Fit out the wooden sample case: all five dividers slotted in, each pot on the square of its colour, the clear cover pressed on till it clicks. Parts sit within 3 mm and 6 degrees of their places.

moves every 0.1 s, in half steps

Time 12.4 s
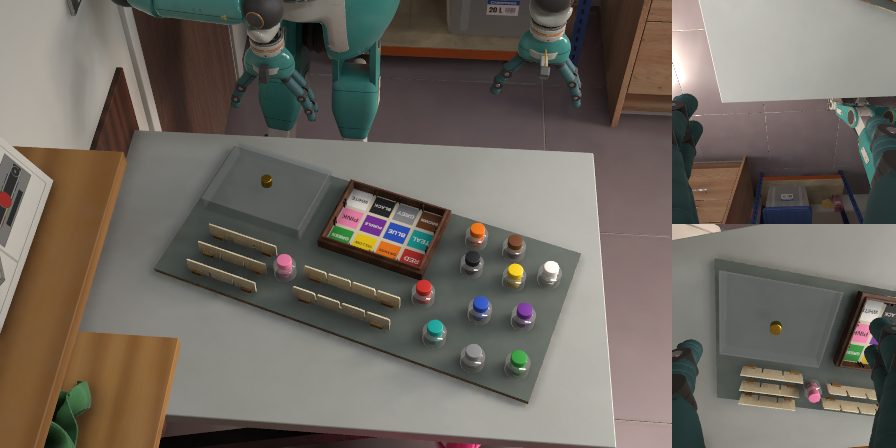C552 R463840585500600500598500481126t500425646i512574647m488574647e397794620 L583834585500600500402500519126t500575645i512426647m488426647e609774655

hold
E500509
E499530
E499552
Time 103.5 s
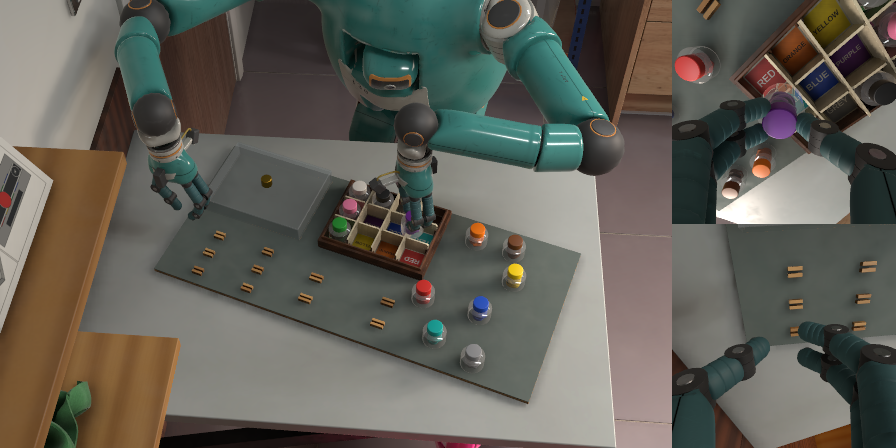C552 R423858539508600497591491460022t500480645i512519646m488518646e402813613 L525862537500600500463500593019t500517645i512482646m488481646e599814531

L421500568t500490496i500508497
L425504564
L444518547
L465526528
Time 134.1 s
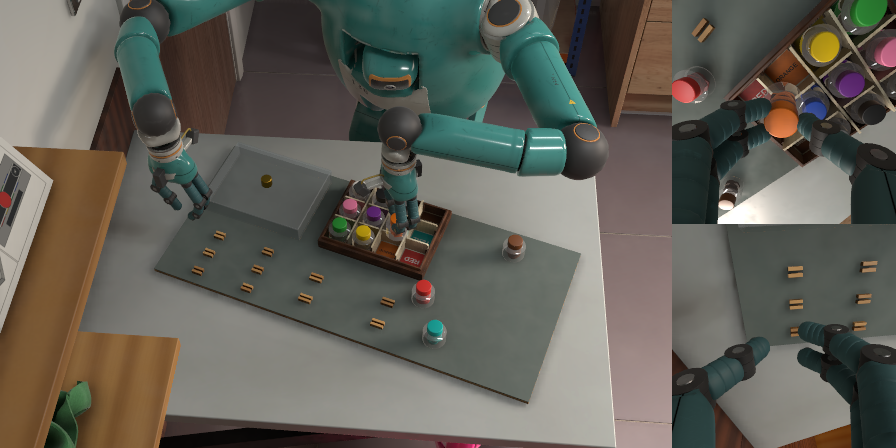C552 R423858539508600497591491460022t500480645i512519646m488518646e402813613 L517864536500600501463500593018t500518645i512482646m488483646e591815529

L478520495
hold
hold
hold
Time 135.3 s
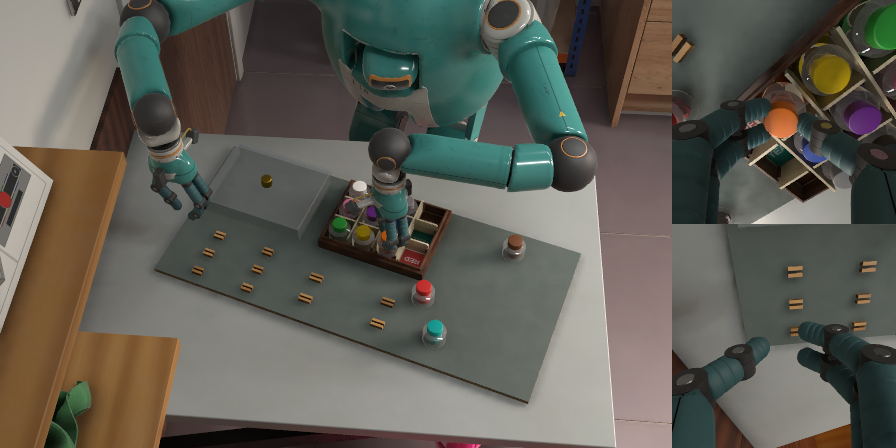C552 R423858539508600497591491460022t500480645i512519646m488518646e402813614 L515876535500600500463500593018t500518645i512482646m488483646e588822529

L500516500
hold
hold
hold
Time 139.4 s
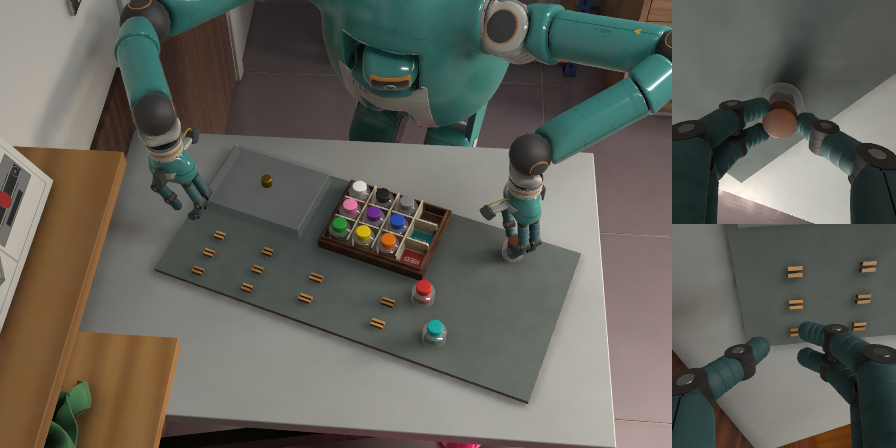C552 R423858539508600497591491460022t500480645i512519646m488518646e402813613 L573879535500600500463500593019t500517645i512481646m488481647e637795564

L498458500
L490434502
L476420509
L447438525i500506499m500507498
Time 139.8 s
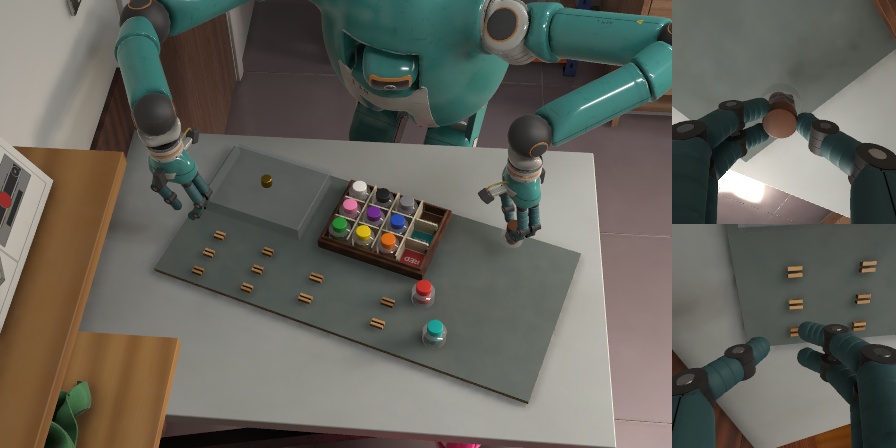C552 R423858539508600497591491460022t500480645i512519646m488518646e402813613 L571866536500600500463500593019t500517645i512481646m488481647e637792566

L418468538t500491497
L404488545i500507498m500508497e446556410
L402498545t500490496e427556405
L400500547i500508497
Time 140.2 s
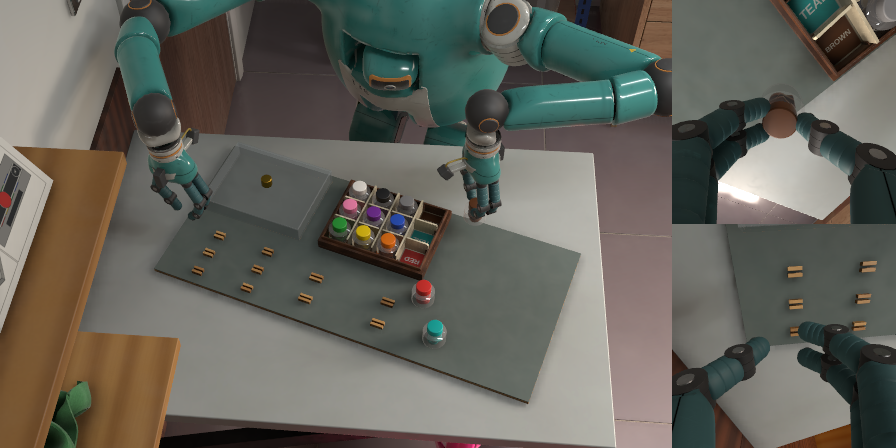C552 R423858539508600497591491460022t500480645i512519646m488518646e402813613 L552862545500600500463500593018t500517645i512481646m488481646e626802549

L404504547m500508497
L428514535
L455524522
L478518511
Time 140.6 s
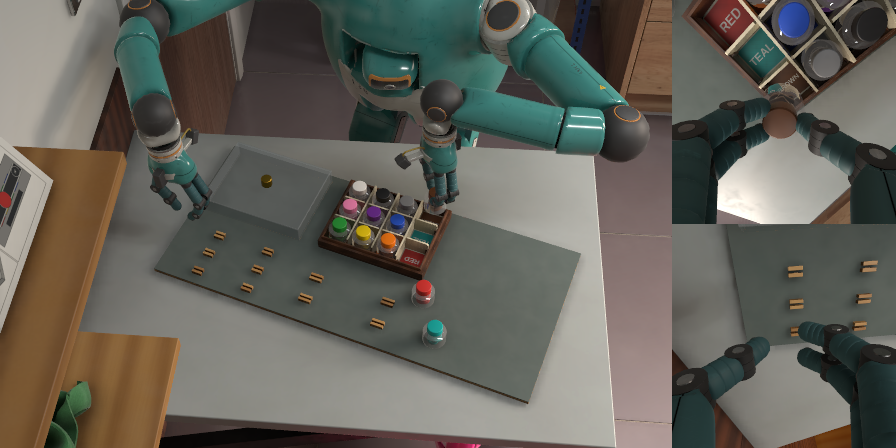C552 R423858539508600497591491460022t500480645i512519646m488518646e402813613 L537864552500600500463500593018t500517645i512482646m488482646e608812535

L494506504
L500500500500500502500
hold
hold
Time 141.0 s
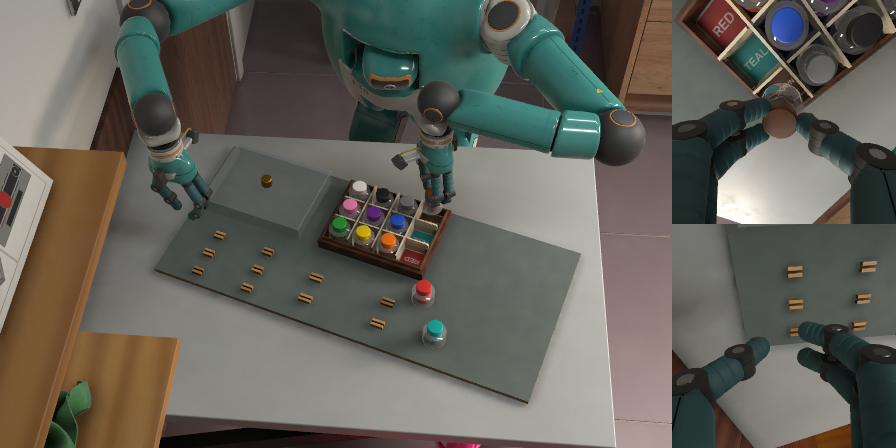C552 R423858539508600497591491460022t500480645i512519646m488518646e402813614 L535866553500600500463500593018t500517645i512482646m488482646e608813535

L500514502
L498528502
L498532502
L500528500
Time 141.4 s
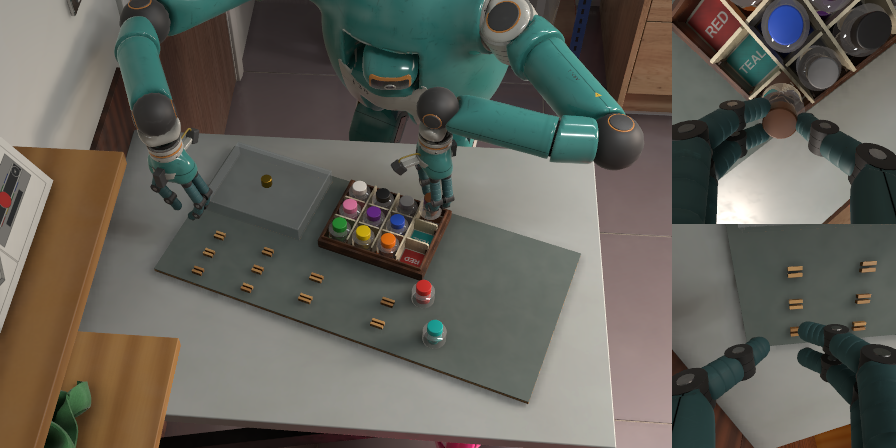C552 R423858539508600497591491460022t500480645i512519646m488518646e402813614 L535870553500600500463500593018t500517645i512482646m488482646e607815535

L502528500
L500528502
L500528502
L500524500e500506500
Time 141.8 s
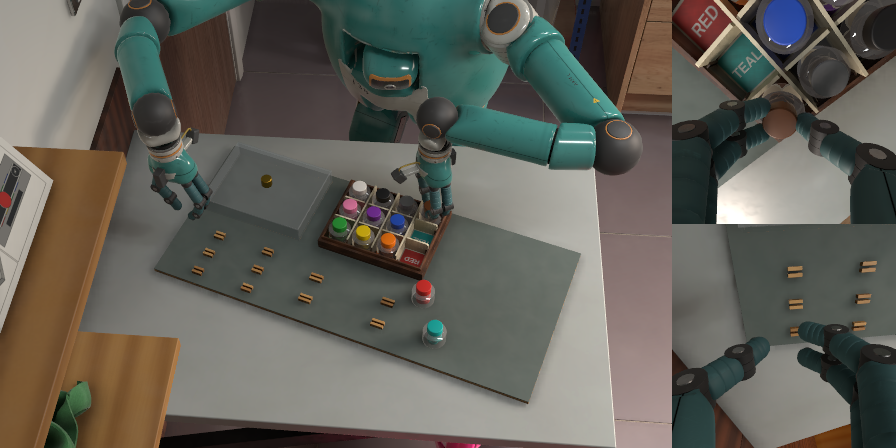C552 R423858539508600497591491460022t500480645i512519646m488518646e402813614 L535876553500600500463500593018t500517645i512482646m488482646e608819535

L500514500
hold
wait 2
Lt500495498i500504499m500504499
L500500498t500499500i500501500m500501500
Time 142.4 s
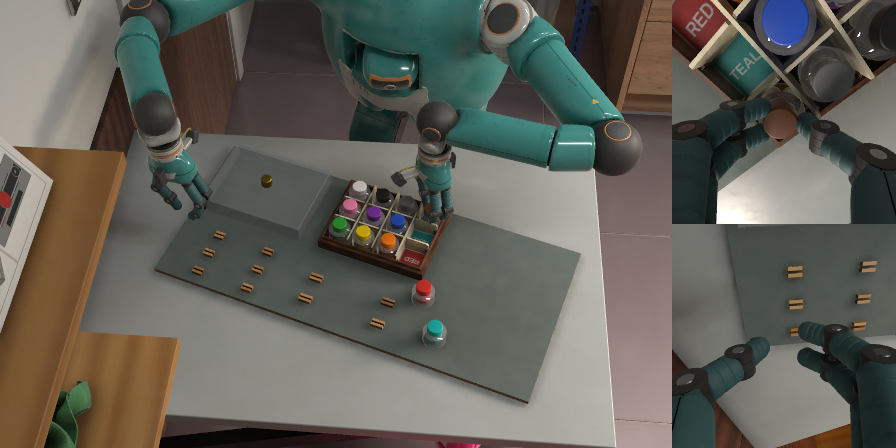C552 R423858539508600497591491460022t500480645i512519646m488518646e402813614 L535878553500600500463500593019t500518645i512482646m488482646e608819535

Lt500501500i500498500m500498500
L500500500t500502500i500497500m500497500
L500500500t500503500i500496500m500496500
L500496500t500510500i500491500m500492500
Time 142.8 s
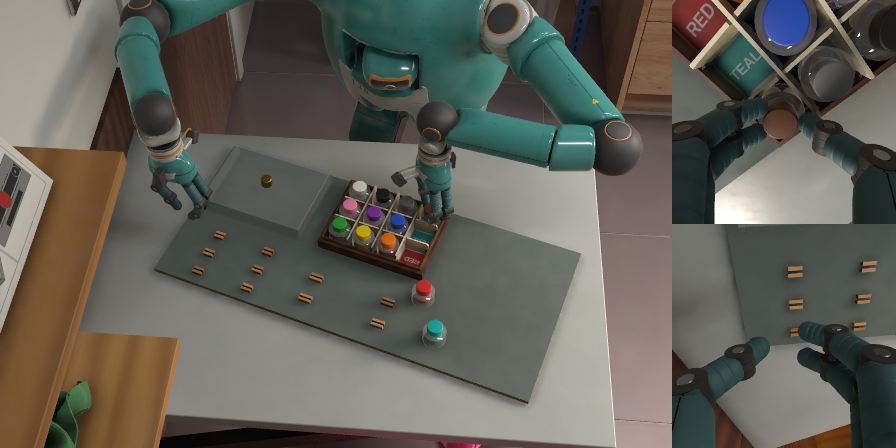C552 R423858539508600497591491460022t500480645i512519646m488518646e402813614 L535878553500600500463500593025t500521646i512479646m488478646e608819535

L500482498t500510500i500488500m500492500
L500466492
L498460466i500497500
L499466436
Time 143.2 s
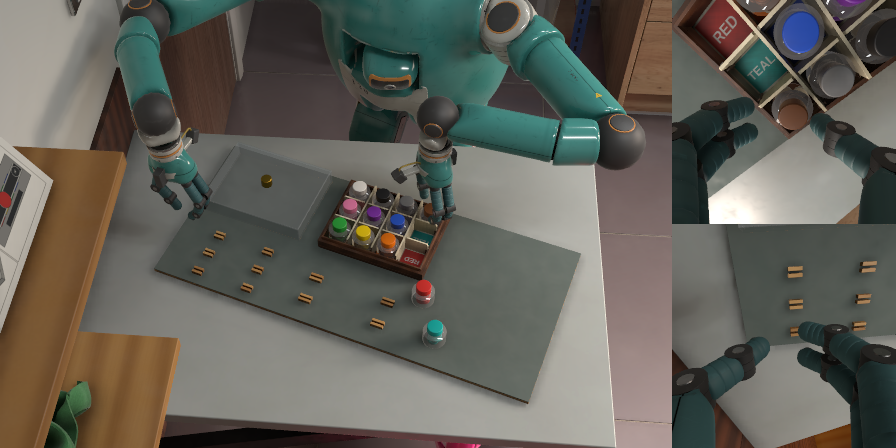C552 R423858539508600497591491460022t500480645i512519646m488518646e402813614 L535871548500600500463500593042t500530646i512469646m488471646e608816535

L498480414
L497492404
L497500404
L497502404
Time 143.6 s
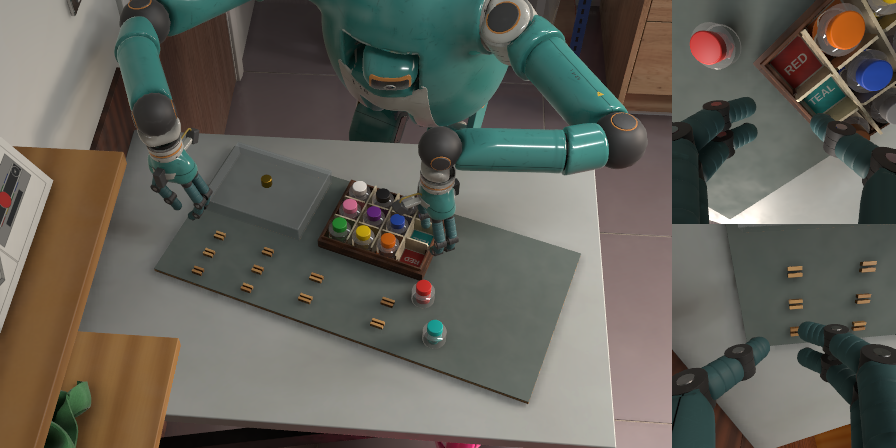C552 R423858539508600497591491460022t500480645i512519646m488518646e402813613 L535869528499600501463499593042t500530646i512470646m488471646e609815536

L497502402498500498500
L497502404
L495500404e471500487
L497500402
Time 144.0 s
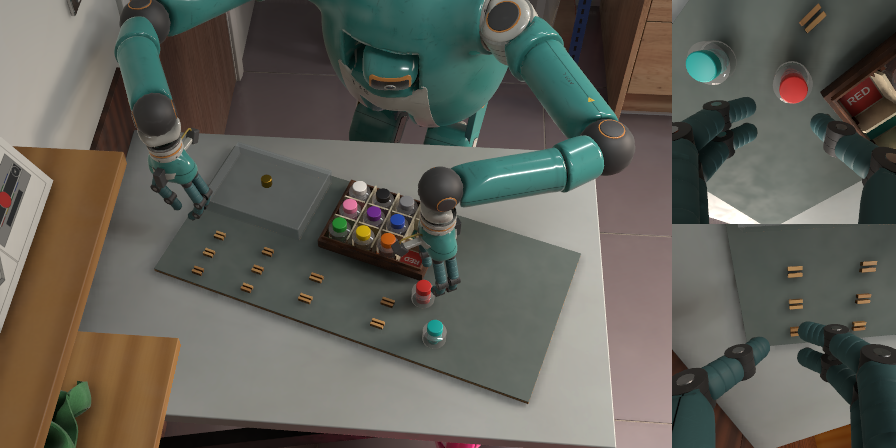C552 R423858539508600497591491460022t500480645i512519646m488518646e402813613 L534869506500600501463499593042t500530646i512471646m488471646e604816533

L498506406
L498512412
L497522436
L498530462
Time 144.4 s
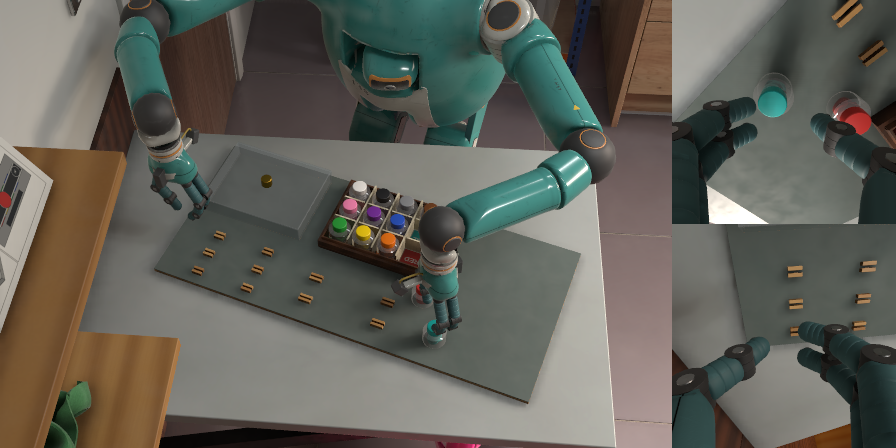C552 R423858539508600497591491460022t500480645i512519646m488518646e402813613 L533873490500600501463499593042t500530646i512471646m488471646e596819530

L501522484
hold
hold
hold
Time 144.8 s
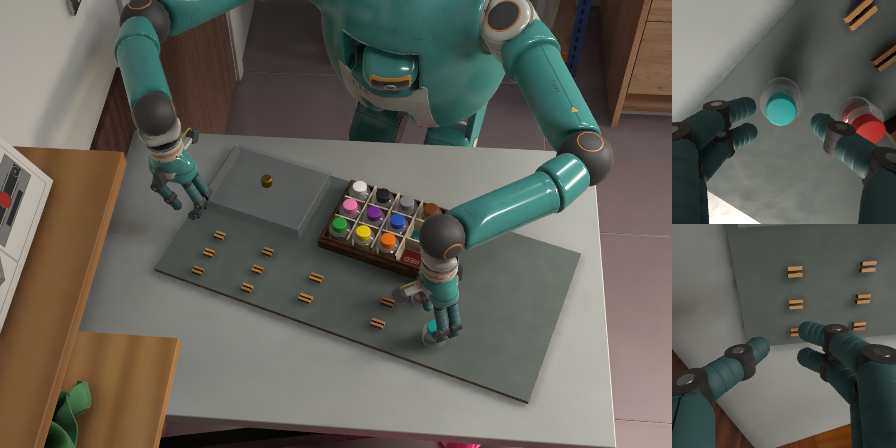C552 R423858539508600497591491460022t500480645i512519646m488518646e402813613 L533874489500600500463500593042t500530646i512471646m488471646e595820530

hold
L500510500t500495500i500504500m500504500
L500520498
L500524498t500495500m500504500
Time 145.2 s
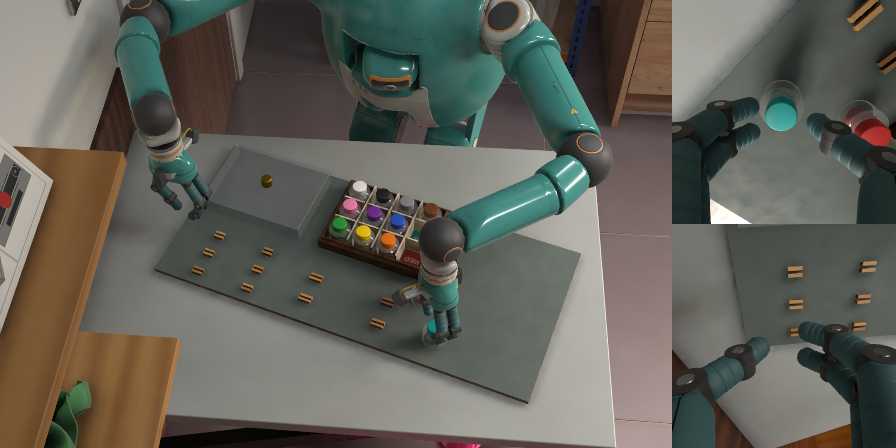C552 R423858539508600497591491460022t500480645i512519646m488518646e402813613 L533877488499600500463500593035t500526646i512474646m488474646e595821530

L500522498t500495500i500504500m500504500
L500514500t500495500m500504500
Lt500495500i500504501m500504500
Lt500495500i500504500m500504500
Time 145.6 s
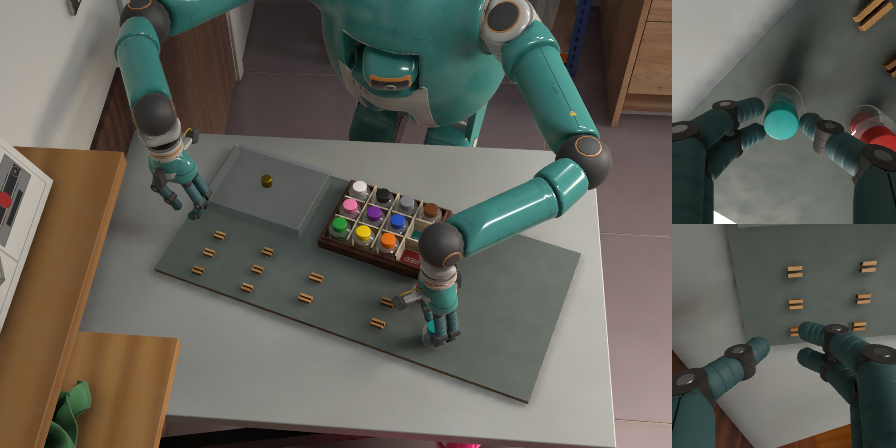C552 R423858539508600497591491460022t500480645i512519646m488518646e402813613 L533880488500600500463500593027t500521645i512477646m488478646e595822530

Lt500495500i500504500m500504500
Lt500495500i500505500m500504500
Lt500500499m500499500
Lt500499499i500499500m500501500
